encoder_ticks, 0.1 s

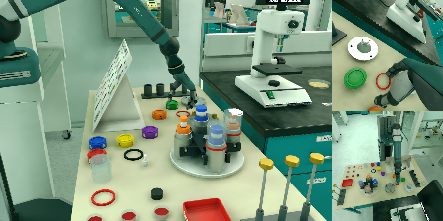R joints 20 56 82 23 11, 640 -193 53, -25 22 -94, 82 -47 -33, 63, tips 15 7 125, 21 86 126, 4 86 125. Torso joints 643. Base. Camera 67 -1152 485, 43 81 -39, 88 -47 0
2280,2685,2984,2314,2177,63,15,7,125,21,86,126,4,86,125,643,0,0,2048

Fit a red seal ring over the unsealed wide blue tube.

2279,2674,3022,2235,2143,63,15,7,125,21,86,125,4,86,125,643,0,0,2048
